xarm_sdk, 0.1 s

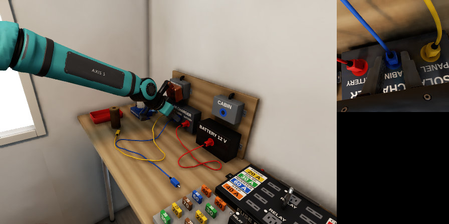R 687 316 58, 67 25 -70, -35 94 0, 26. Camera 441 -390 436, 26 86 -43, 96 -27 3
arm.set_servo_cartesian([686.7, 316.1, 57.7, 179.8, 45.9, -159.5])
arm.set_gripper_position(199)

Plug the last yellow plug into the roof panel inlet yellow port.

arm.set_servo_cartesian([664.0, 307.8, 69.0, 179.8, 45.0, -154.4])
arm.set_gripper_position(222)
